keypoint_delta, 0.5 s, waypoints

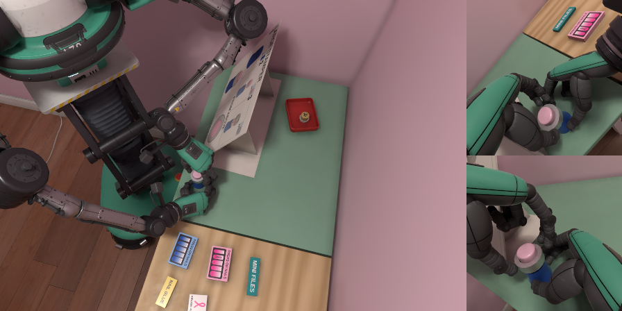R -93 921 374, 2 60 80, 100 0 -2, 31, tips 15 23 124, 24 69 126, 6 69 125, -10 43 56, -22 41 51. L -91 874 382, -2 100 0, -85 -1 53, 47, tips 16 -15 124, 24 -76 125, 6 -77 125, -9 -40 60, -22 -41 54. Base. Camera 939, 1 89 46, 100 -2 0

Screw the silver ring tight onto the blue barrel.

R499502500515499500486500500t502528491i498485495m500487495r500500500l501499501 L498503500502500443501500557t499494500i500504500m500504500r499500507l501502506 B500500500
